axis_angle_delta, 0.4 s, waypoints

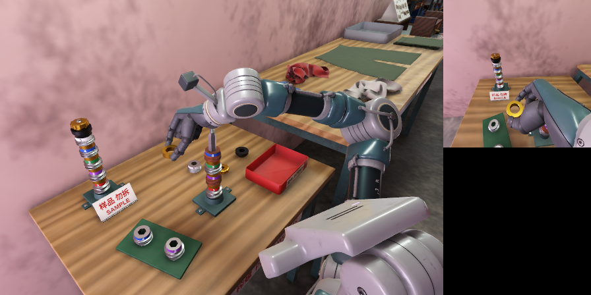R 490 -145 270, 28 49 -83, 88 -48 1, 21, tips 15 22 124, 14 70 125, 7 45 63, -10 41 57, -22 42 52. Camera 96 197 619, 49 -66 -56, -81 -59 -1

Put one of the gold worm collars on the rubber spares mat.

position: 1.7 2.6 -10.3; rotation: 0.11 0.09 0.99 1.8; gripper: 0.5; thumb: 0.2 2.0 -0.5; index: 0.3 -2.0 -0.6; middle: 0.0 0.0 0.0; ring: 0.0 0.0 0.0; little: 0.0 0.0 0.0
